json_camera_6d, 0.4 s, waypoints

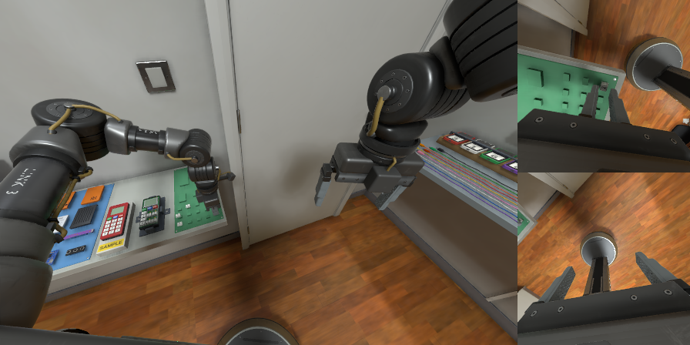R 180 56 340, 0 72 69, 100 5 -5, 110. L -168 140 660, -1 72 69, 35 65 -68, 20. Camera 595, 0 -72 -69
{"right": {"position": [0.180, 0.056, 0.340], "rotation": [0.074, -0.688, 0.722, 0.997, 0.052, -0.053], "gripper": 0.110}, "left": {"position": [-0.168, 0.140, 0.660], "rotation": [0.937, -0.236, 0.256, 0.348, 0.647, -0.678], "gripper": 0.020}}

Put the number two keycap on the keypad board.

{"right": {"position": [0.179, 0.056, 0.340], "rotation": [0.073, -0.688, 0.722, 0.997, 0.051, -0.052], "gripper": 0.110}, "left": {"position": [-0.166, 0.150, 0.669], "rotation": [0.940, -0.233, 0.248, 0.340, 0.649, -0.681], "gripper": 0.020}}
